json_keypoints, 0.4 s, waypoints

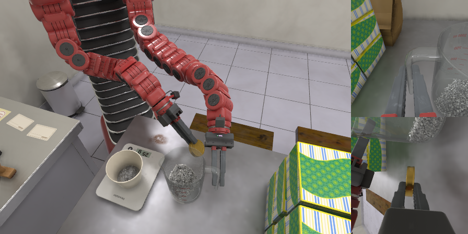R 728 121 103, 67 36 -64, -51 -40 -76, 13. L 899 116 126, 79 -45 -42, -49 -87 1, 9. Camera 1099 -82 695, -62 25 -74, 41 91 -4
{"right": {"points": [647.0, 77.3, 179.9, 736.2, 127.5, 115.3, 719.5, 114.3, 90.3]}, "left": {"points": [805.0, 170.6, 176.5, 892.1, 103.6, 126.1, 906.5, 129.1, 125.7]}}

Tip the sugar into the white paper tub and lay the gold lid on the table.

{"right": {"points": [658.0, 83.2, 127.6, 735.5, 143.7, 58.0, 725.4, 135.8, 42.7]}, "left": {"points": [809.3, 159.3, 145.5, 895.6, 97.5, 88.6, 905.1, 115.0, 87.6]}}
